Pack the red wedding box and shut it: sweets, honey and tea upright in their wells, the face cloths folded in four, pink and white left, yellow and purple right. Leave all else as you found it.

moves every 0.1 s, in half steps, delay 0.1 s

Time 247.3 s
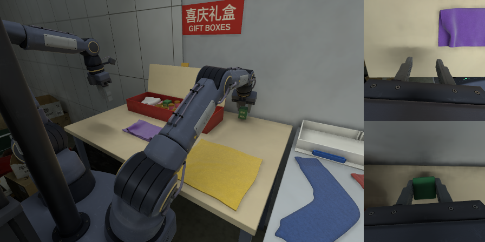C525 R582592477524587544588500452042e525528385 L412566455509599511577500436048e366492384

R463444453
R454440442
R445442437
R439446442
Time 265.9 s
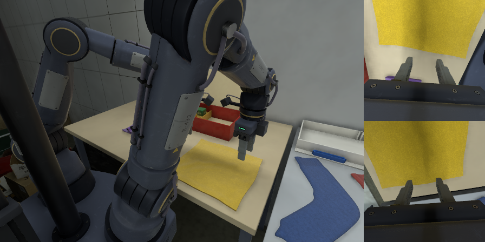C525 R550586368500600501563499578048e506493312 L505586397500600500447500415048e434500374

R495500489 L507500492
L501498497500502500500
R497498499500500500500 L497498499
L497500499
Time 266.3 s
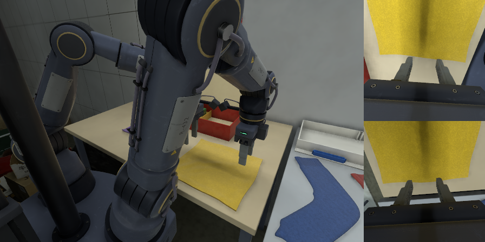C525 R549587366501600500557500582048e505493311 L508586395499600500443500418048e437502374

hold
R499504498 L499504498
R499514498 L499512498
R500526496 L501526497
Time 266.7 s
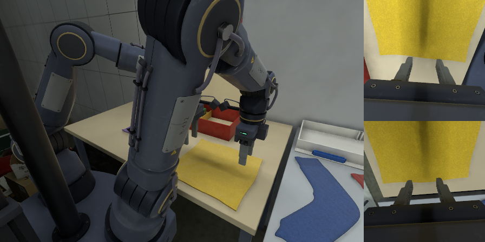C525 R549587366501600500557500582048e505493311 L508587394500600500443500418048e437502374

R500534496 L501536497
R502542495500502500500 L500542496499502498500
R502546495 L502546495
R502544495 L502546495
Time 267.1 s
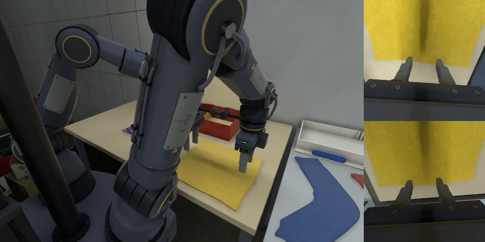C525 R550596365500600500558500581048e508493316 L508596394500600500442500419048e441504374

R502538495 L500540496
R500528496502502499500 L501528497500502500500
R498518496 L501516497
L499506498
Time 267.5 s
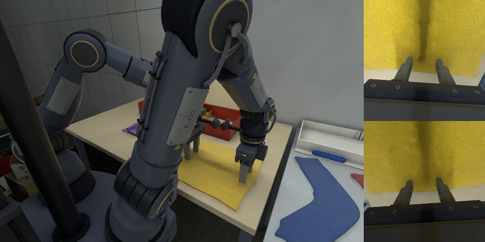C525 R551604364500600501559499581048e511493320 L509603393500600500441500419048e444507375

R497500499 L497502499
hold
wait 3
R496498500
hold
